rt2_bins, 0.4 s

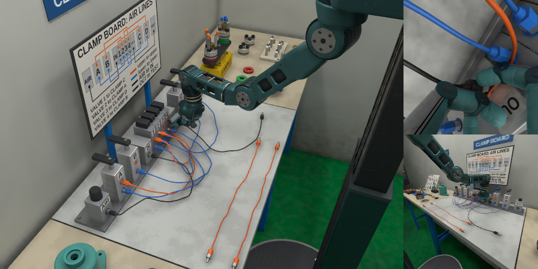R 585 -122 37, 48 6 -87, 88 0 48, 25, tips 0 30 105, 14 8 135, -14 8 135. Base. Camera 29 923 973, 31 -71 -64, -92 -40 0

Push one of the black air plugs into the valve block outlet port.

0 118 127 146 127 121 128 201 128 83 154 142 136 136 114 136 136 128 128 128
